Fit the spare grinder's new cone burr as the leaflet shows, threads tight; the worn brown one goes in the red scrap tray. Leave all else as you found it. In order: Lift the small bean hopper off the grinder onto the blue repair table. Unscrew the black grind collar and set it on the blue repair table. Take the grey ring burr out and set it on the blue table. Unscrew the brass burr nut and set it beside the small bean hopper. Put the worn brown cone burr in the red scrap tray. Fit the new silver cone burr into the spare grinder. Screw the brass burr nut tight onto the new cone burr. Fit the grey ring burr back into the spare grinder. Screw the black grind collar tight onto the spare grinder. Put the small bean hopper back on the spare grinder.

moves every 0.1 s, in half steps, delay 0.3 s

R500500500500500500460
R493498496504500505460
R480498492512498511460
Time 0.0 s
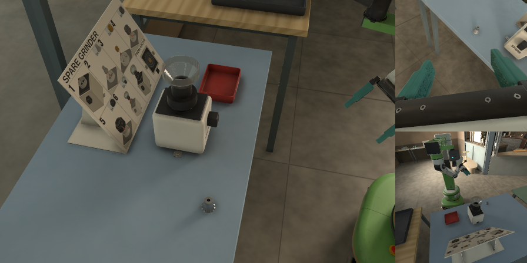C549 R591678408427560468440467573094e681710424

R471498487519498515460
R469496486521498516460
R459494483527498521460
R442496477536496530463
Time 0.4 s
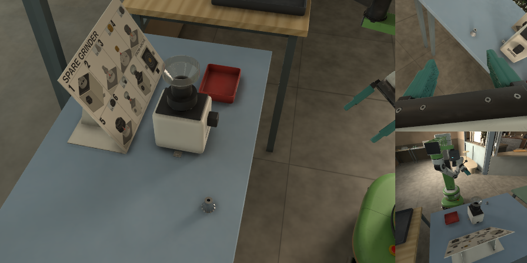C549 R588678407424558470442460571077e680711424

R427496471549496537500
R421494470556494540500
R416492470562494541500
R415494472566494541500e443530522
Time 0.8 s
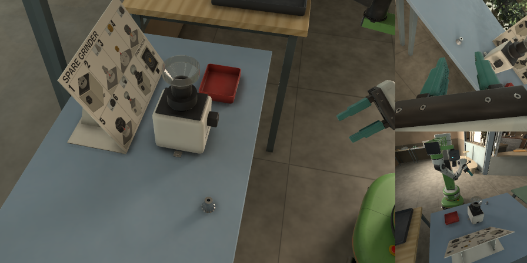C549 R578677403415550481450436558041e673716426

R415494472573494542500e447528524
R415494472575494541500e445526528
R417494473580494542500e442524529
R420494472584494542500e444522529
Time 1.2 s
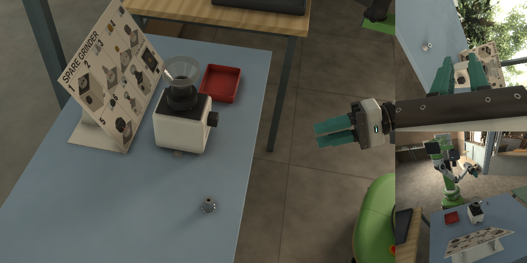C549 R561675397404528496471406518027e660722429

R424494469589494542500e447520529
R426496468590496540500e450516526
R432498467592498539500e453512525
R437500465593498537500e454510523
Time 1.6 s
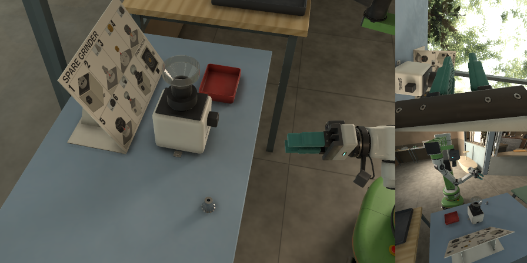C549 R544674391400500501500408461027e649727434

R442498463593498537500e455508522
R448498462592500539500e454506519
R451496459591502541500e452502518
R452492457591502541500
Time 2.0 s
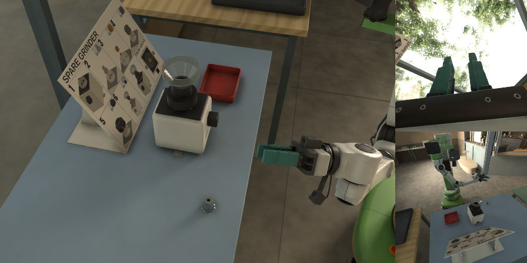C549 R530674384403476492519454413027e639729439

R453484460589502542500
R455476465583504543500
R458472472577504542500
R464468479567504540500
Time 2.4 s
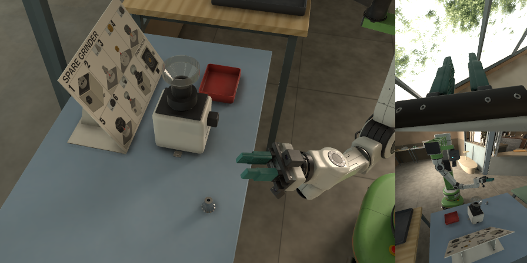C549 R519673375412461472521522405027e629730442

R467464485558504535500
R473468491548502529500
R487480495527500518500
hold
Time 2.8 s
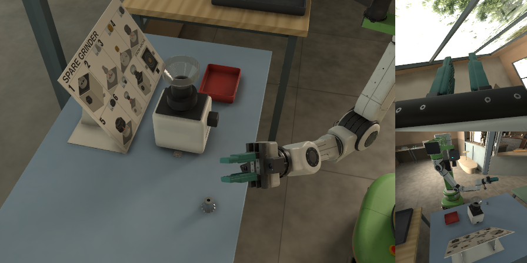C549 R511668370423457454504570429027e614728448

hold
R502494501500500500500
hold
hold
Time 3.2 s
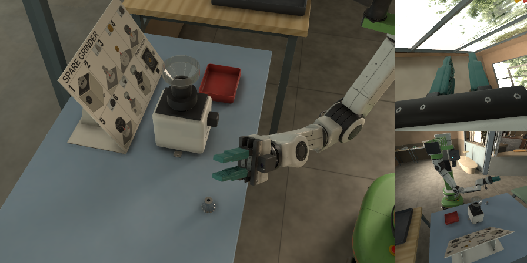C549 R508666369427458447495581442027e604726454

hold
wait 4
R486480502521502516500
R471464503543504529500
R457456514557508538500e408458560
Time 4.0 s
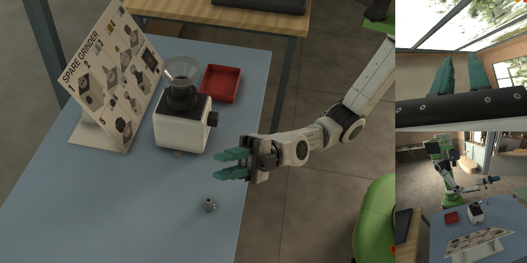C549 R508665369427458447495581442027e604726453

R455452522567508544500e402446571
R445446537578508550500e391426592
R442452560583510548500e392412613
R442464576586512543500
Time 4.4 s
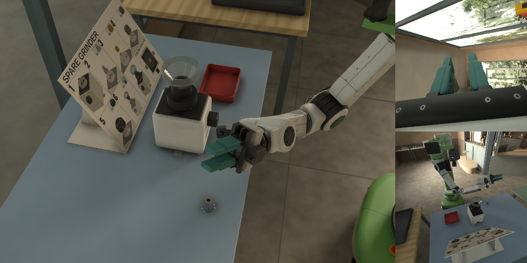C549 R502658370433461437475592469027e592721461

R447480589582512534500
R455492596575510525500
R461504601566512516500
R466510604561514509500e480436586
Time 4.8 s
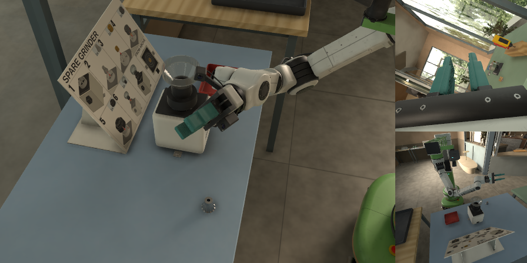C549 R490650383437481425446580525027e572705481

R471516604555514504500e486436583
R476516607550514499500e491434583
R481518610546516494500e499442576
R487516612544518494500e503446567
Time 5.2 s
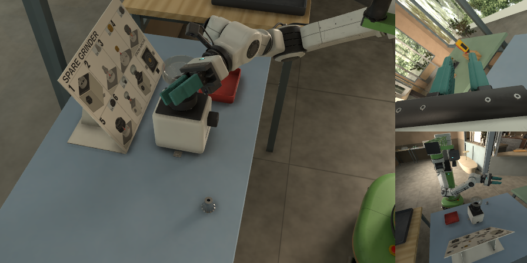C549 R483651401432506427442557558027e565691501

R491516613540520492500e508450563
R496514615537522490500
R503512616535524489500
R507508612532524487500
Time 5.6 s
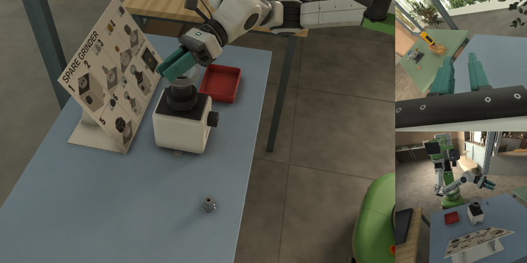C549 R479655427424532444453531582027e565679517

R508504592526520489500
R509502570518516491500
R507500551513512493500
R506498544510512494500
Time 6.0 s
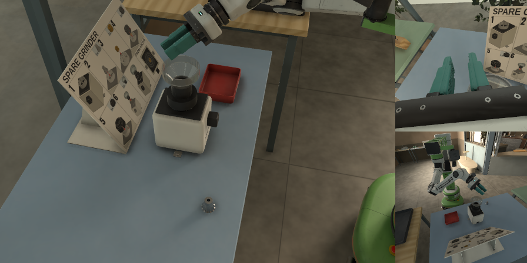C549 R479657448420547464467516593027e567670529

R508498540510510494500
R508498540509510496500
R508498540509510496500
R507500538509510496500
